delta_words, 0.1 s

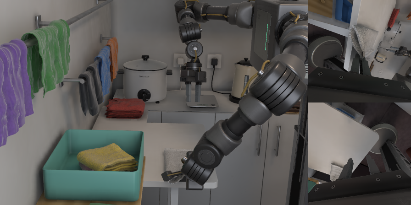R 173 515 1696, 0 95 -31, 78 19 59, 40. L 129 610 1202, 2 51 86, 1 -86 51, 5. Base. Camera 645, 0 30 95, 100 -1 0

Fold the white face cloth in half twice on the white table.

R right 0 L right 1 up 22 away 10 tipnear 8 close 5 B500500500
